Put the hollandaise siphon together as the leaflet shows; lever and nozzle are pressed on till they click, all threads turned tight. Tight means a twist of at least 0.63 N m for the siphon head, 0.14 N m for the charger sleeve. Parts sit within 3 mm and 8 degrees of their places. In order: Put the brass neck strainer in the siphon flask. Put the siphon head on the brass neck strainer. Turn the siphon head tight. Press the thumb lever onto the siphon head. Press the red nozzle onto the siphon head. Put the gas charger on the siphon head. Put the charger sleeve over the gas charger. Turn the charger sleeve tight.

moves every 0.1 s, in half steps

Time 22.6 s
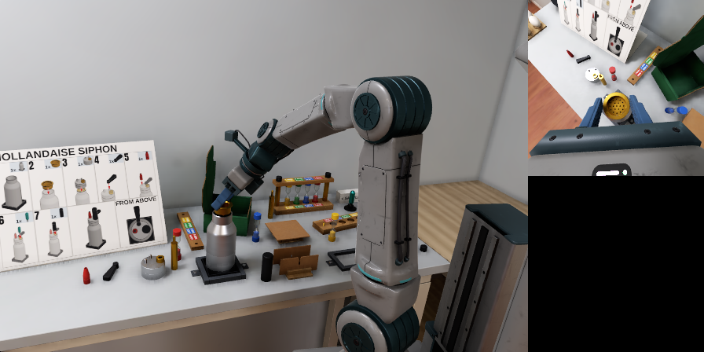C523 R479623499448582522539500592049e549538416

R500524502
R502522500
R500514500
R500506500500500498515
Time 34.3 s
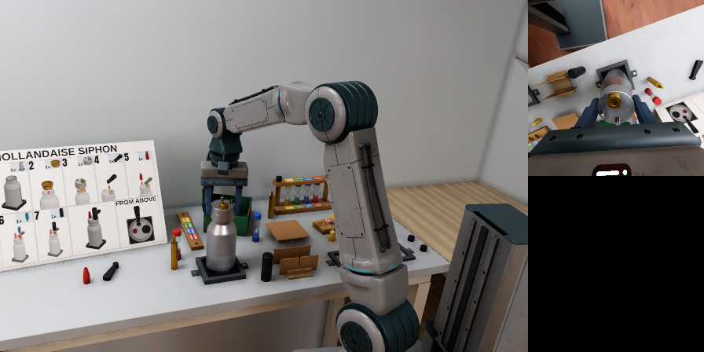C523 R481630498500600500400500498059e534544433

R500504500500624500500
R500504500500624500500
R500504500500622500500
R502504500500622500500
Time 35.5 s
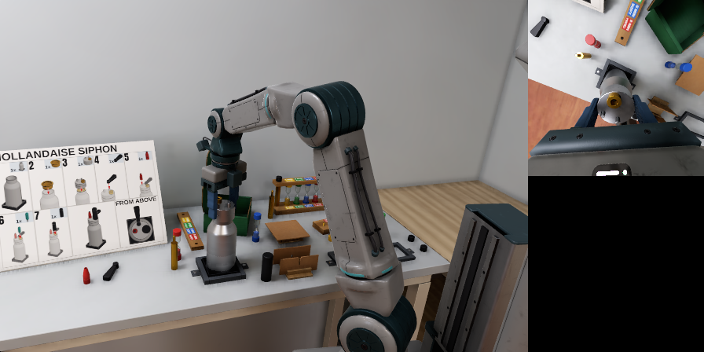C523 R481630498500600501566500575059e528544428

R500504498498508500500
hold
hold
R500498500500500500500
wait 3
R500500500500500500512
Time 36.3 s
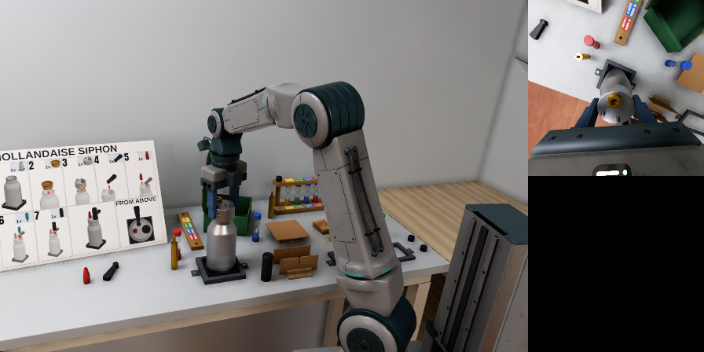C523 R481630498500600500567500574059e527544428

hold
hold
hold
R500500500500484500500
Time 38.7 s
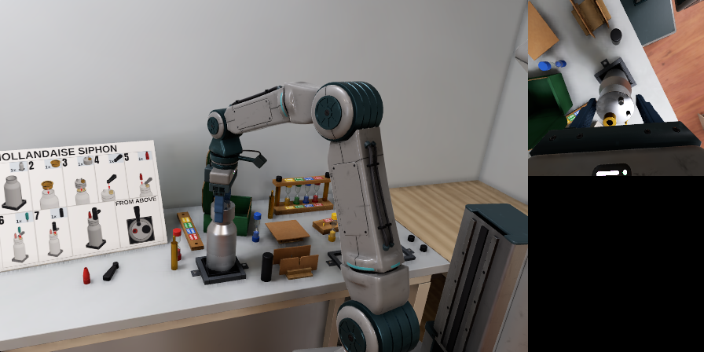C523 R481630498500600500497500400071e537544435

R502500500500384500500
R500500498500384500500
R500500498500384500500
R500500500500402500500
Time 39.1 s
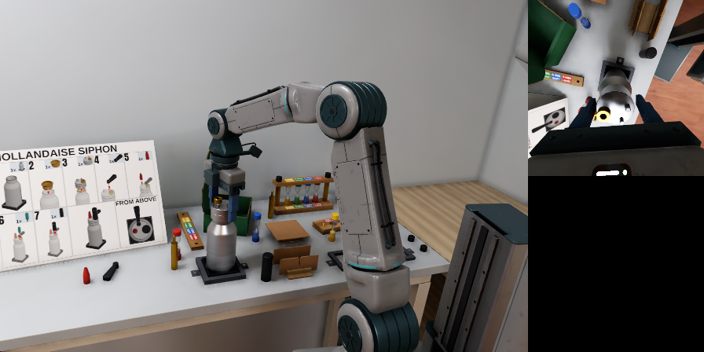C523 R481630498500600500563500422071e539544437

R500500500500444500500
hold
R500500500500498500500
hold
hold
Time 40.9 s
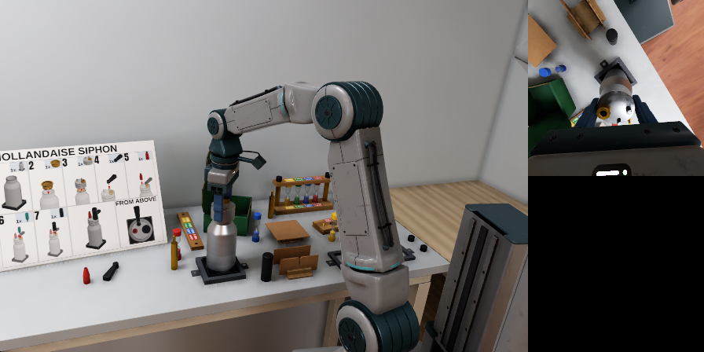C523 R481630498500600500478500402059e537544435

R500500500500616498500
R500500498500616498500
R502500498500616500500
R502500498500616500500
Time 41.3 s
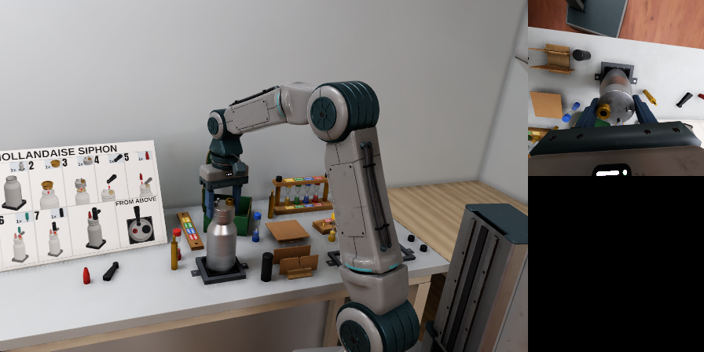C523 R481630498499600500410500456059e534544433

R500500498500616498500
R500500498498614498500
R500500498498614500500
R502500498500616500500
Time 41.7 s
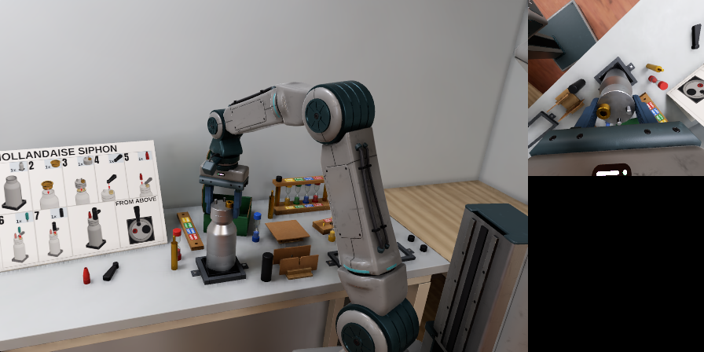C523 R481630498500600501406499534059e532544431

R500500498500616500500
R500500498498614498500e494502499
R500500498498614500500
R500500498498616500500
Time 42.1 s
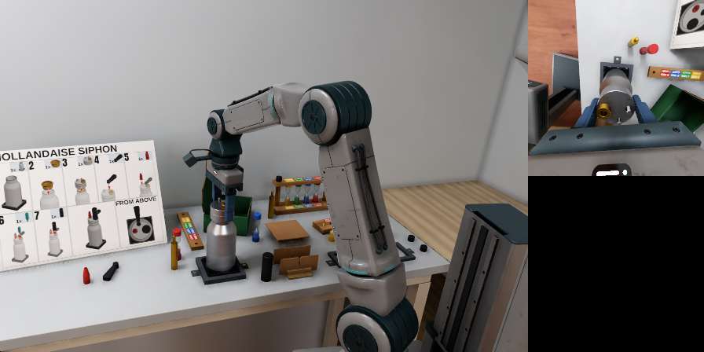C523 R481630498500600501450500587059e531544430

R500500498500616500500
R498500498498616498500
R498500500498614500500
R498500500498612500500
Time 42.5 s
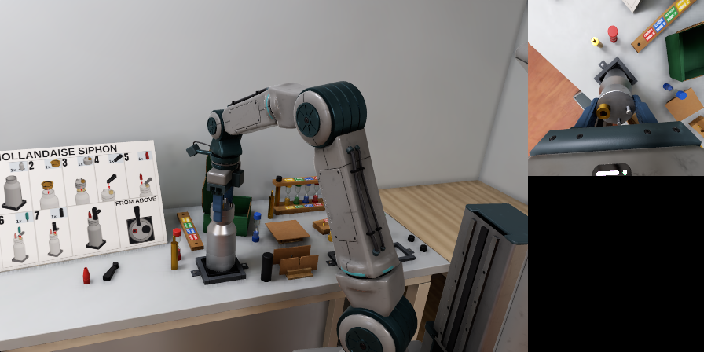C523 R481631498500600500537500593059e528544428

R498500500500580500500
hold
R500500500500508500500
hold
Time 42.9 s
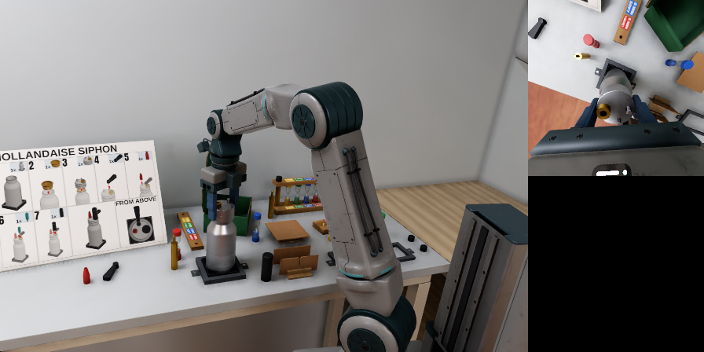C523 R481631498500600500567500574059e527544427

hold
R500500500500500500512
hold
hold
hold
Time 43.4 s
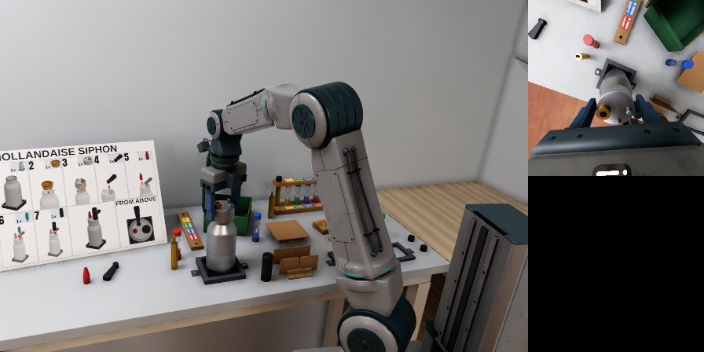C523 R481631498500600500567500574071e527544427

R500500500500482500500
R500500500500440500500
R500500500500400500500
R500498500500382500500
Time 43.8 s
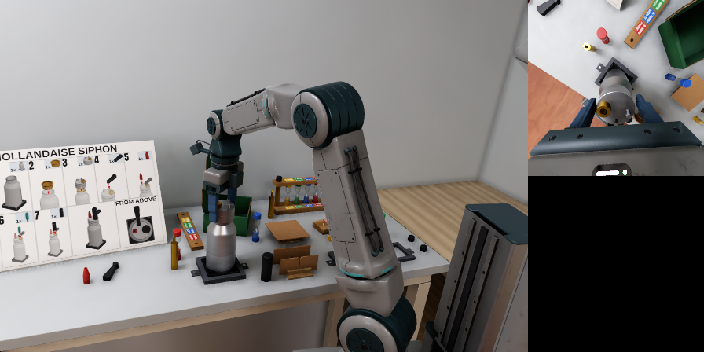C523 R481631498500600500546499589071e528544428

R500498500500380500500
R500500500500380500500
R500500500498380500500e516498514
R500500500498380500500
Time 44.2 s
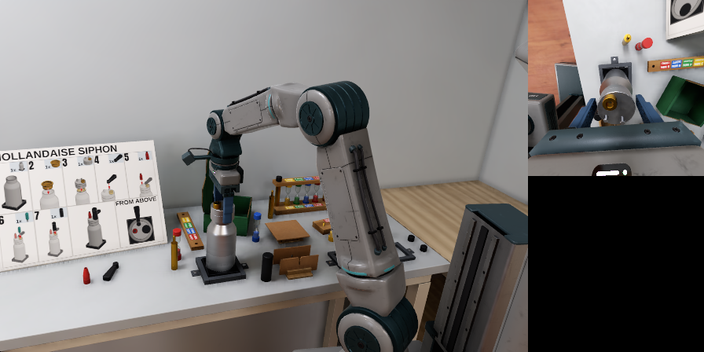C523 R481631498500600500455500589071e530544430

R502500502500380500500
R500500500500380500500
R500500498500380500500
R500500500500380500500
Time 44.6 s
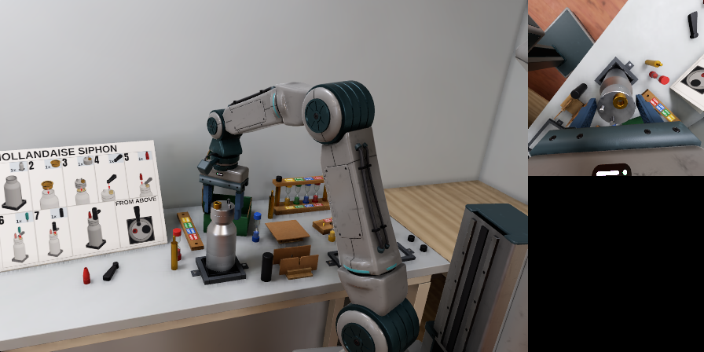C523 R481630498500600500407500537071e532544432

R500500500500380500500
R500500500500380500500
R500500500500380500500
R500500500500380500500
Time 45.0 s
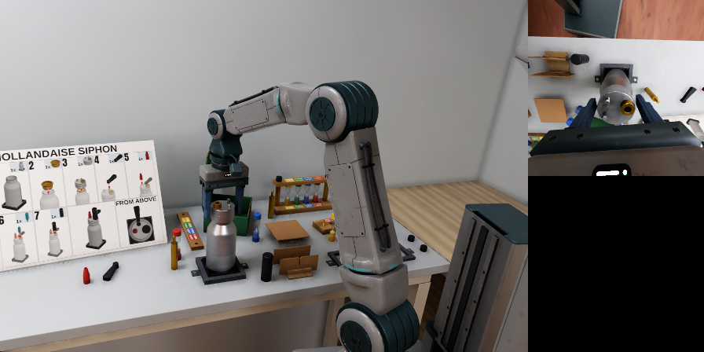C523 R481631498500600500416500446071e534544433

R500500500500380500500e514502514
R500500500500380500500
R500500500500380500500
R500500500500380500500
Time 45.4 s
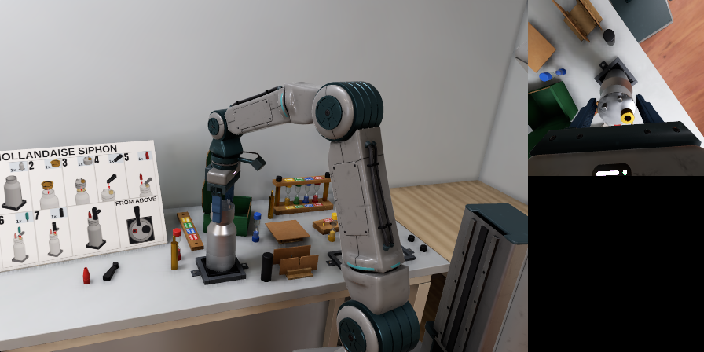C523 R481631498500600500473500404071e537544435

R500500500500380498500
R500500500500380500500
R500500500500380500500
R500500500500380500500
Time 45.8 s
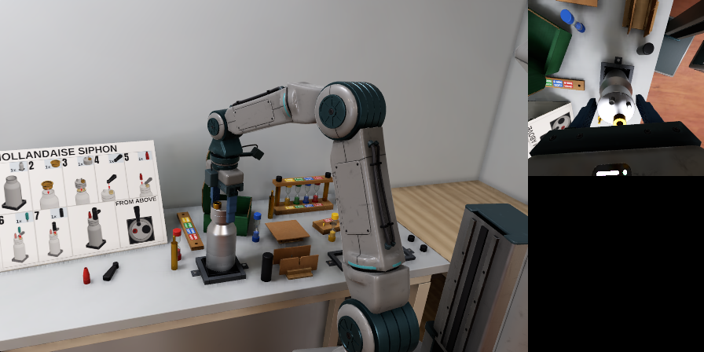C523 R481631498500600500553500415071e539544437

R500498500500396500500
R500498500500440500500
R500500500500480500500
R500500498
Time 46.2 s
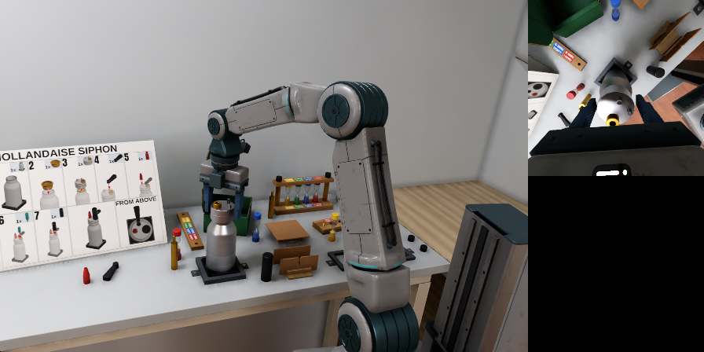C523 R481630498500600500591500459071e540544438

R500500500500500500500
hold
R500500500500500500478
hold
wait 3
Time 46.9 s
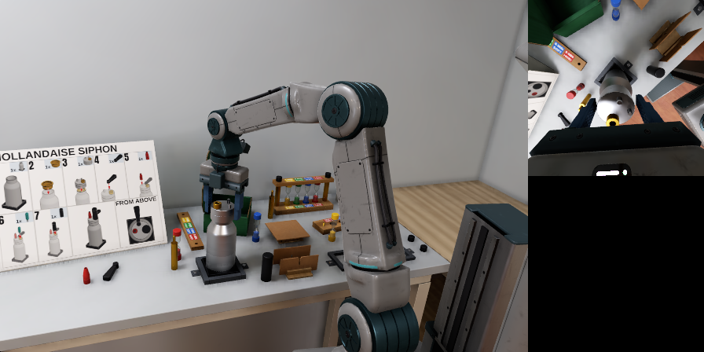C523 R481631498500600500591500459071e540544438

hold
hold
hold
R500500500500504500500
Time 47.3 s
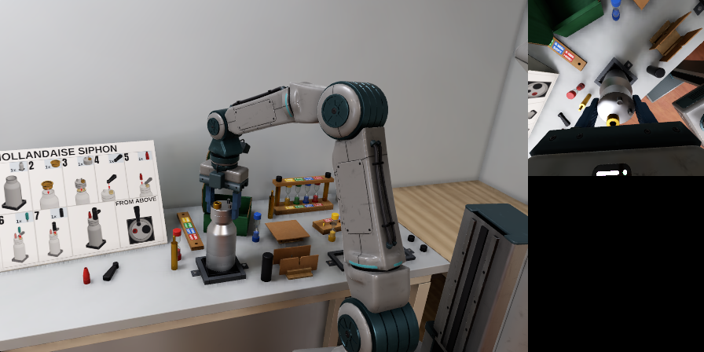C523 R481631498500600500591500459059e540544438

R500500500500538500500e502500502
R500500500500582500500
R500500500500612500500
R500500500500620500500
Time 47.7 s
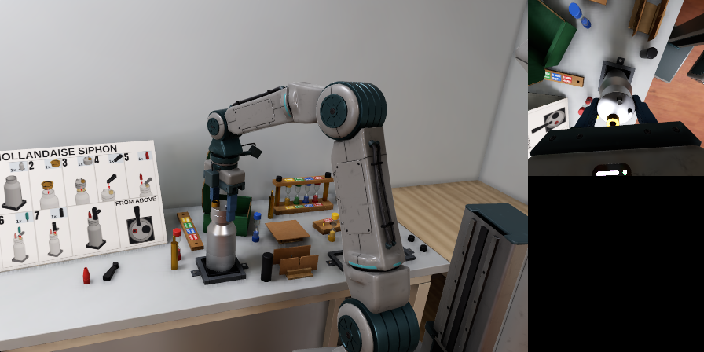C523 R481631498500600500554500416059e539544437

R500500500500620500500
R500500500500620500500
R500500500500620500500
R500500500500620500500
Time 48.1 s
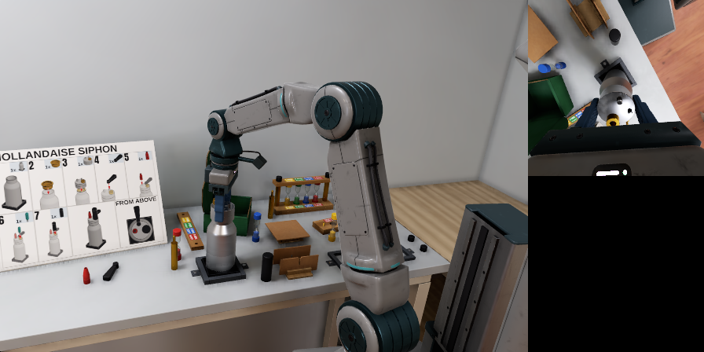C523 R481631498500600500474500403059e536544435

R500500500500620500500
R500500500500620500500
R500500500500622500500
R500500500500622500500e495500495
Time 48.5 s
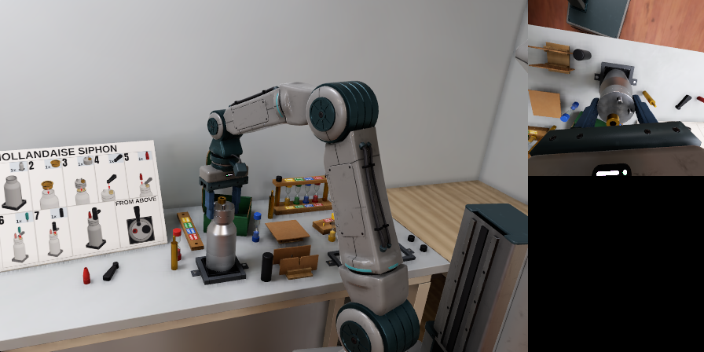C523 R481631498500600500416500445059e534544433

R500500500500620500500
R500500500500620500500
R500500500500620500500
R502500500500620500500
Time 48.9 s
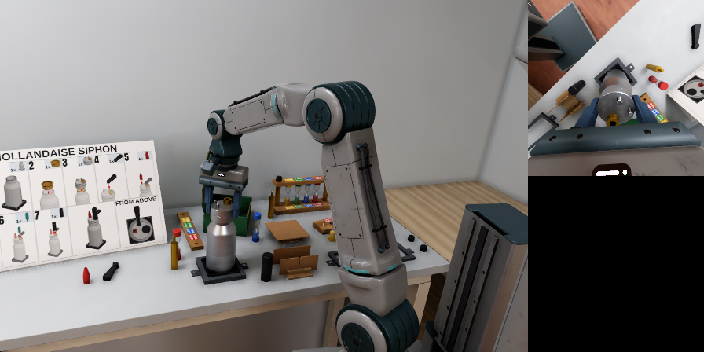C523 R481631498500600500407500536059e533544432

R502500500500620500500
R500500500500622498500
R500500500500622498500
R502500500500620500500
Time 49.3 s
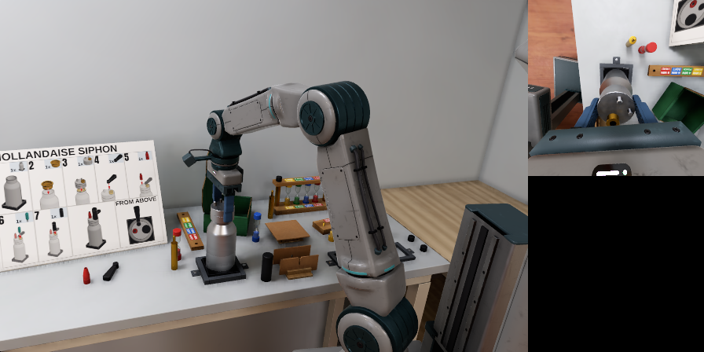C523 R481631498500600500464500593059e530544430

R502500500500620500500
R502500500500620500500e491502497
R500500500500620498500
R502500500498618500500
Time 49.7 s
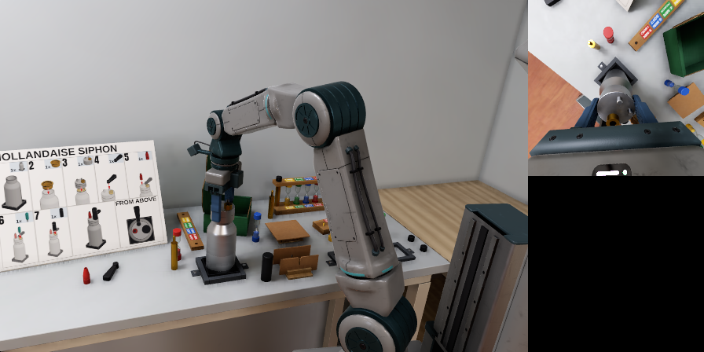C523 R481631498500600500545500589059e528544429

R502500500500584500500
R500500498500538500500
hold
hold
R502500500
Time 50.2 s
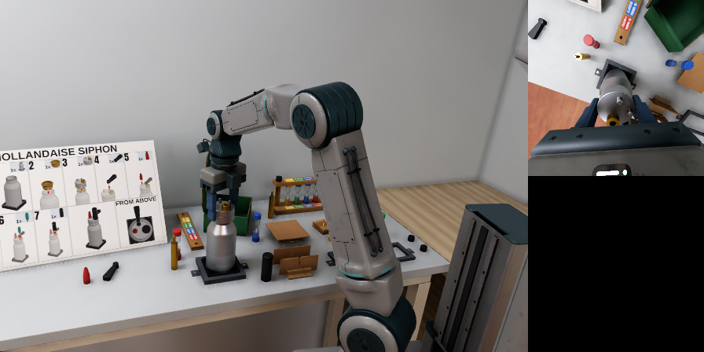C523 R481631498500600500567500574059e527544428

R502500500498500500512
hold
hold
hold
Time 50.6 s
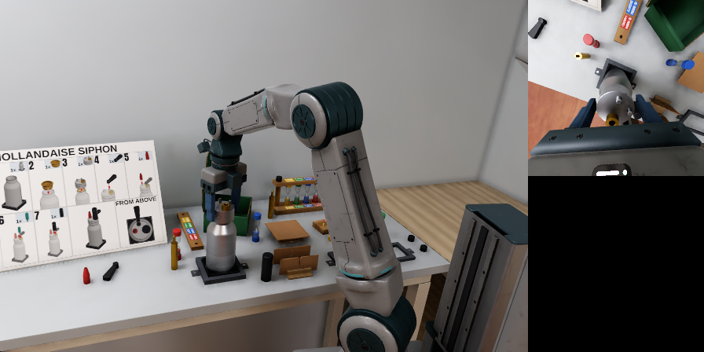C523 R481631498500600500567500574071e527545428

R500500500500482500500
R500500500500440500500
R500500500500402500500
R500498500500384500500
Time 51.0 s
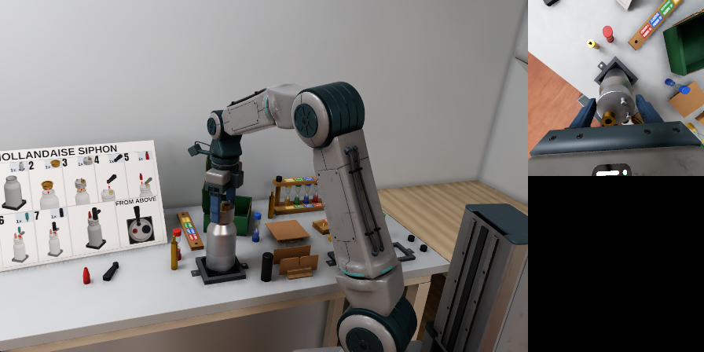C523 R481631498500600500527500596071e528544428

R500498500500380502500
R500500500500380502500
R500500500500380500500
R498500500500380500500
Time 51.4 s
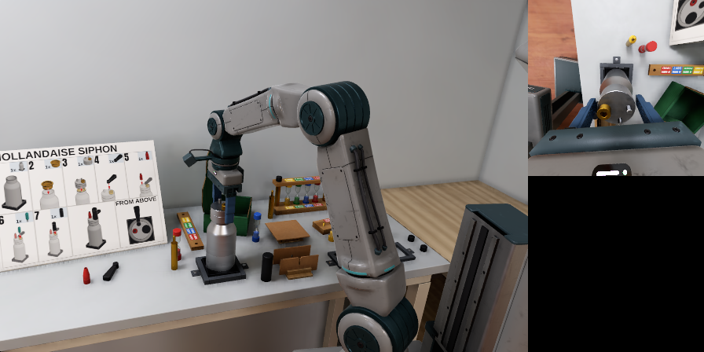C523 R481631498500600500447500585071e530544430

R500500500500378500500e516498512
R500500500500380500500
R500500500500380500500
R498500498500380500500
